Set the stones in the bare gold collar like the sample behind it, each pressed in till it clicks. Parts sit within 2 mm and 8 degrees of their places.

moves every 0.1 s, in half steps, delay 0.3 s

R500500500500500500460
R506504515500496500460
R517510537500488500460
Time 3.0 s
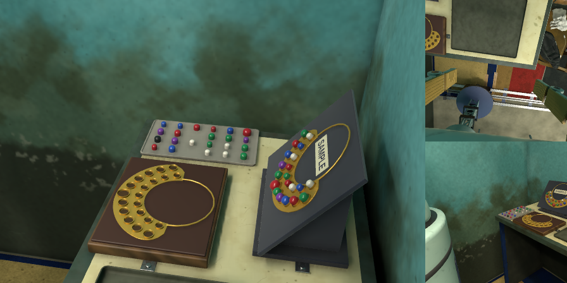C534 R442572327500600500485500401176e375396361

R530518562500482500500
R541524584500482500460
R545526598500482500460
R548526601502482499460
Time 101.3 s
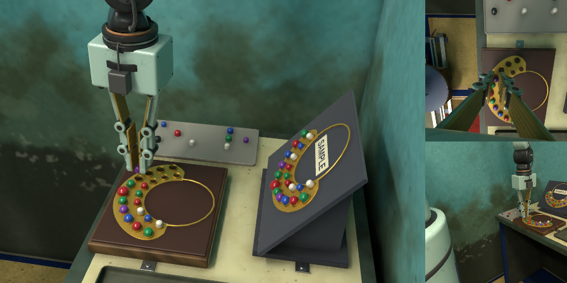C534 R471641445500600501596500472013e429446434

R500520500
R500524500
R500518500
R500516500
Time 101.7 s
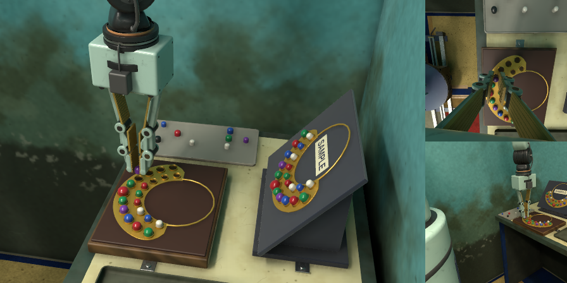C534 R471642446500600500596500472013e430447435

R500516500
R500516500
hold
hold
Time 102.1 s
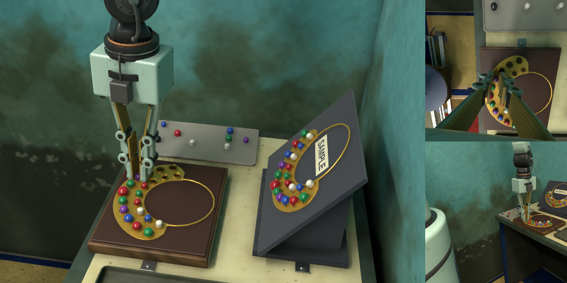C534 R471645446500600500596500472013e431450435

R500508500502500499510
R500502500500500500506
hold
R501496502
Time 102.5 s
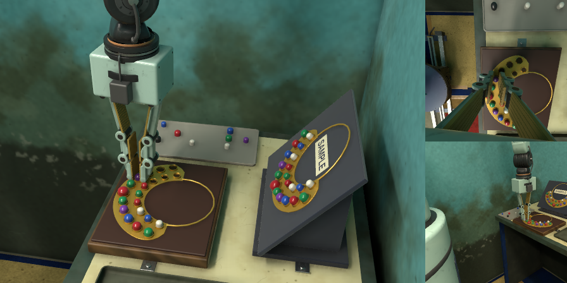C534 R471646446500600500596500472013e432450436

R500480500
R504464505
R517462530
R535476559
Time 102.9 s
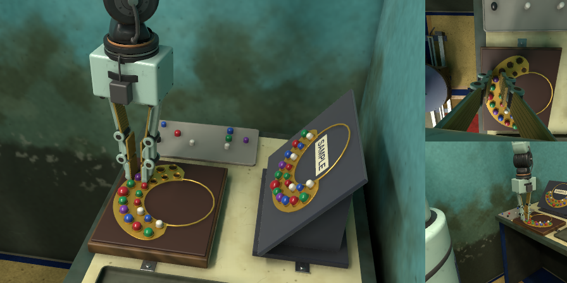C534 R471646446500600500596500472019e431450436

R550488579
R555494590
R559500596
R556504594
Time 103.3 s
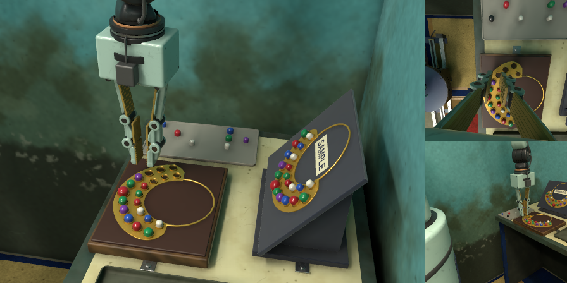C534 R474639452500600500596500472019e428446438

R555518590
R549534584
R538544562
R523542535
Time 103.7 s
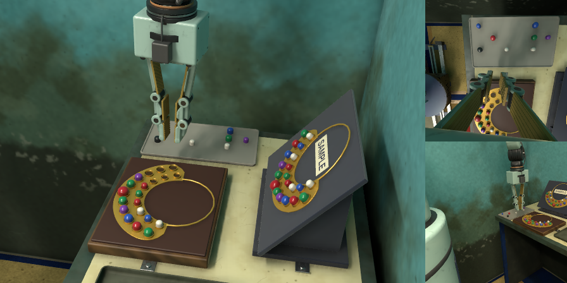C534 R487638471499600499596501472019e429453450

R511528516
hold
hold
hold
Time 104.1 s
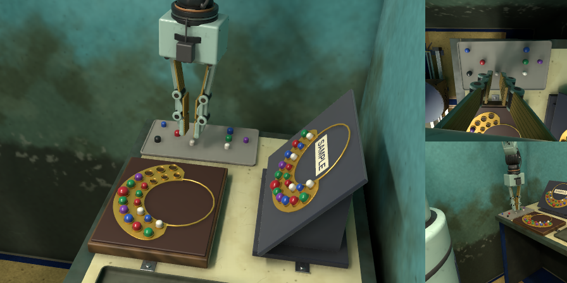C534 R494645484498600498596501472019e432466459

R499514498
R499524498
R500524500
R500514500
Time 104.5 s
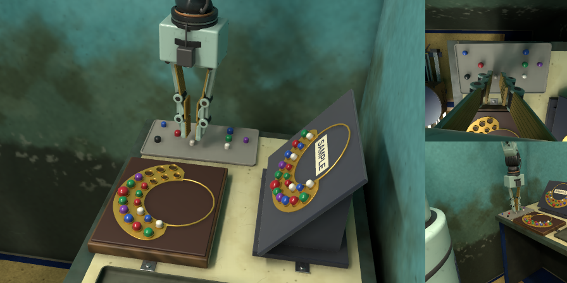C534 R495647485500600500596500472019e432466459

hold
hold
hold
R500500500500500500481
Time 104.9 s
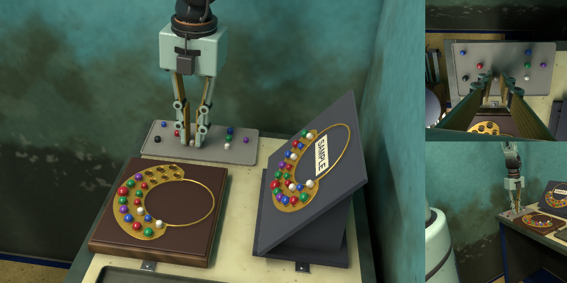C534 R495651485500600500596500472019e434469459

hold
hold
hold
hold
hold
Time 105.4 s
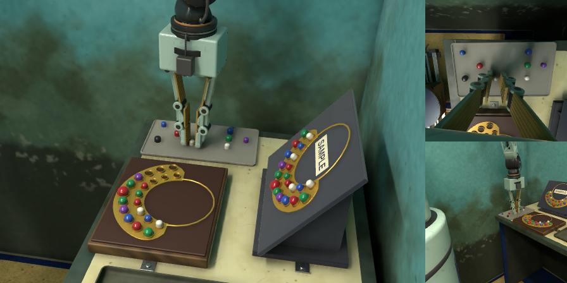C534 R495652485500600500596500472017e434470459

R500494500
R500470500
R497446497
R488440474
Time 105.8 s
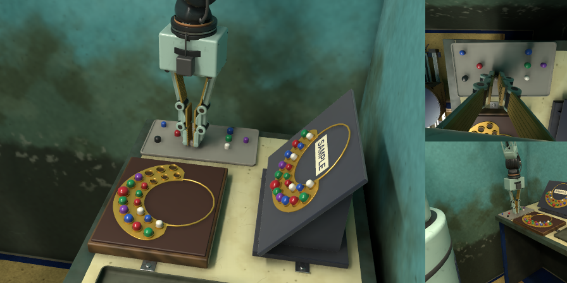C534 R495652485500600500596500472010e434470459

R479454448
R470472425
R464484410
R462496405
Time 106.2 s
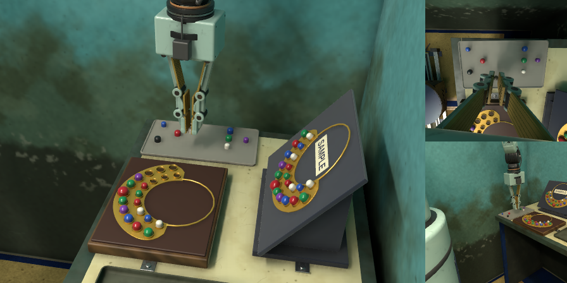C534 R494641482501600500596499472010e431461457

R462500405499500502500
R463504407
R463506409
R468510426
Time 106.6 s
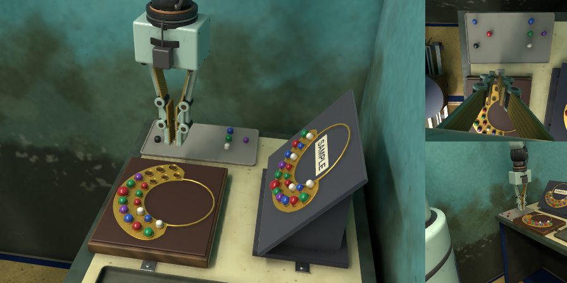C534 R486638463501600501596499472010e430452445

R479514448
R489512476
R496504493
R500500500
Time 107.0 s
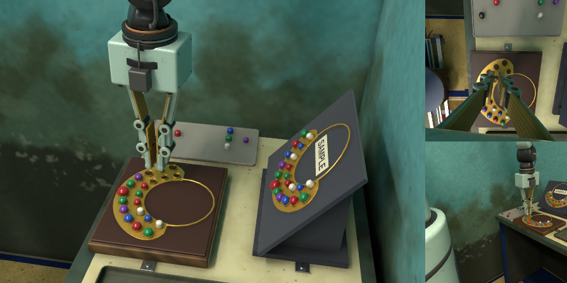C534 R479640447501600501596499472010e430448434

hold
R500504500
R499512498
R499520498
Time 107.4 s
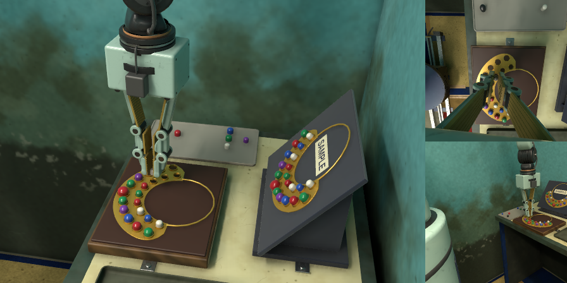C534 R478641443500600500596500472010e431448432

R499522498
R500518500
R500516500
R500516500
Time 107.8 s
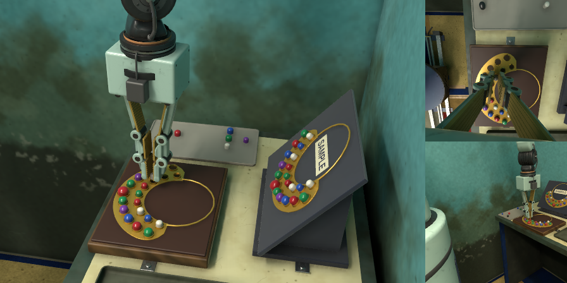C534 R478643443500600500596500472010e432450432

R499514498
hold
hold
R499508498498500501510
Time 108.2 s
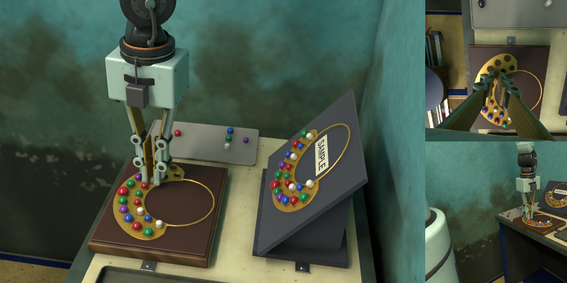C534 R478646443501600500596499472010e433452433

R500502500498500501506
hold
R500500500
hold
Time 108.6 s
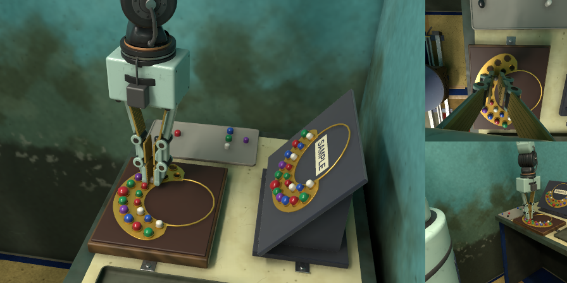C534 R478646443500600500596500472010e433452433

R499496498
R499480498
R504464505500500500506
R519464530
R537476556500500500500
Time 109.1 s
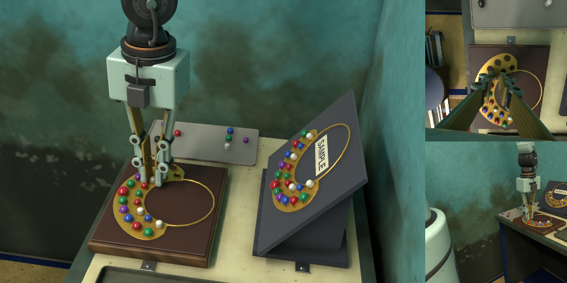C534 R478646443500600500596500472016e433452433

R551490577
R558494585
R563498588
R563500588
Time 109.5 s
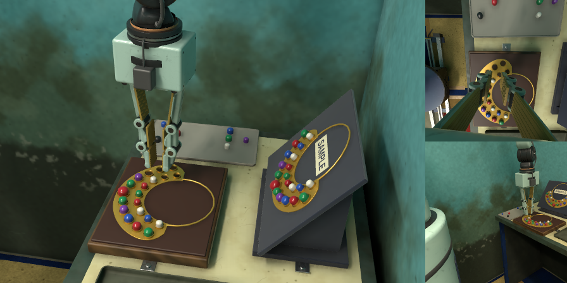C534 R482639449500600500596500472022e431449435

R561502589
R561502589
R559502589
R561504589
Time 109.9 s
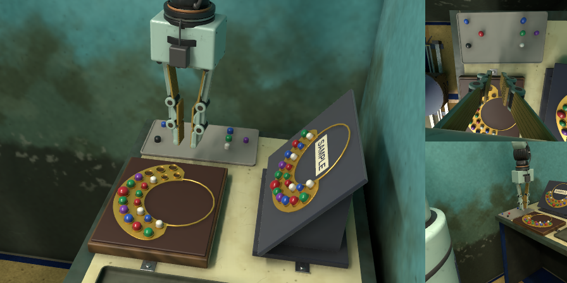C534 R493638465499600499596501472022e432456446

R560518585
R556534578
R541544557
R525542537
